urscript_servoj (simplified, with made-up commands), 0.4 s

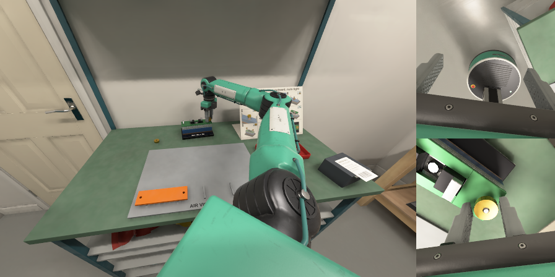R joints 118 81 -116 69 -86 93 168, 508 -741 100, -1 0 -100, 0 -100 0, 37. L joints 127 27 -113 69 122 -98 37, 670 208 326, 0 0 -100, 0 -100 0, 110. Torso joints 562. Base. Head -58 36. Camera 101 -77 509, 43 -69 -59, -85 -53 0
right: servoj([2.0562, 1.4055, -2.0293, 1.2089, -1.5077, 1.6193, 2.9280])
right: rq_move(170)
left: servoj([2.2201, 0.4764, -1.9779, 1.2049, 2.1273, -1.7057, 0.6489])
left: rq_move(0)
set_torso([0.562])
set_base([0.000, 0.000, 0.0000])
set_head([-1.0130, 0.6232])

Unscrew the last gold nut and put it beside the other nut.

right: servoj([2.0548, 1.4050, -2.0293, 1.2075, -1.5066, 1.6194, 2.9195])
right: rq_move(255)
set_base([0.000, 0.000, 0.0001])
